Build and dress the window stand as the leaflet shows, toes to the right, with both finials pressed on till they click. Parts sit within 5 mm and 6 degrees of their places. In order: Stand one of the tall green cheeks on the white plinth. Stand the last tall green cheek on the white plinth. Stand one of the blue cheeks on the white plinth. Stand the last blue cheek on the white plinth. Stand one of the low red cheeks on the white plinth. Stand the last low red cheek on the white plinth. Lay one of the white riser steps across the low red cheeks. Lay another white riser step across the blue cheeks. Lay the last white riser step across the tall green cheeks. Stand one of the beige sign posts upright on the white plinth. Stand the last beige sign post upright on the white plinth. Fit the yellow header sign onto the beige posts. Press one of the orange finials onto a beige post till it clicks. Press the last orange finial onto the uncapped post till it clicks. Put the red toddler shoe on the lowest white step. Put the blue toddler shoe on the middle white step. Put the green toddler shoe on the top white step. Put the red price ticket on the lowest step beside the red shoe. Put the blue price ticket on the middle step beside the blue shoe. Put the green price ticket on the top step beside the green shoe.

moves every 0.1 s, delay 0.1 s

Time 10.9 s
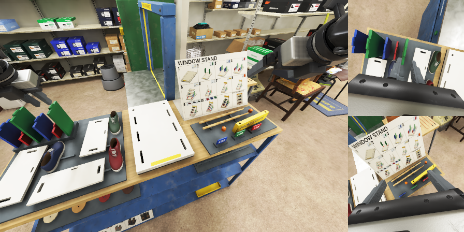C544 R569545338501573568600500499110e623521254 L380576341489594532595500532025e371525253

L500504501500500500500
L500501501
hold
hold
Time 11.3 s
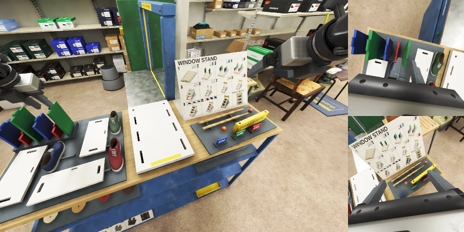C544 R569545338501573568600500499110e623521254 L379577342489594532595500532025e371525253

hold
hold
L500510503
L499521507
L497527509
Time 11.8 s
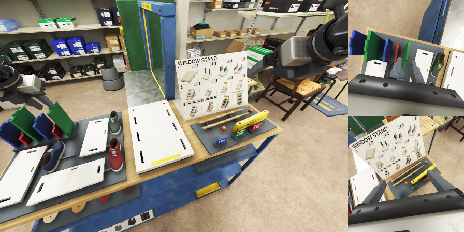C544 R569545338501573568600500499110e623521255 L379582343489594532595500532025e371526255

L497527510e502507510
L498520507e502508510
L499512503500500500476
L500505502
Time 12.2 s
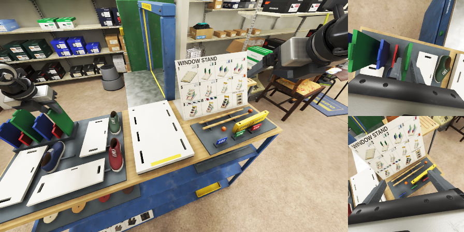C544 R569546338501573568600500499110e623521254 L378591346489594532595500532008e372528258

L500502501
hold
hold
L500494500
L500486501
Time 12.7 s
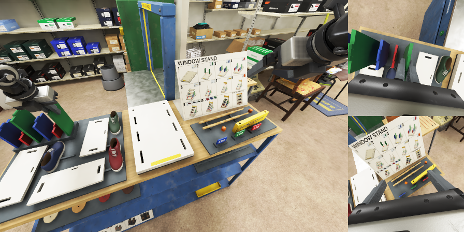C544 R569546338501573568600500499110e623521254 L378590346489594532595500532008e372528258

L504482501
L510484502
L523485506
L536484510
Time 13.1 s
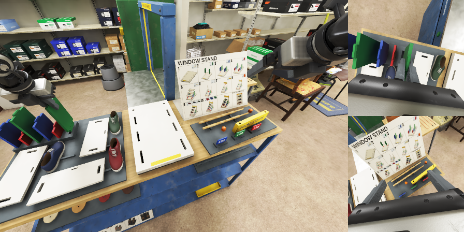C544 R569545338501573568600500499110e623521255 L383583348489594532595500532008e373526260

L548482513
L555481514e516482527
L558483515e521480531
L559485515
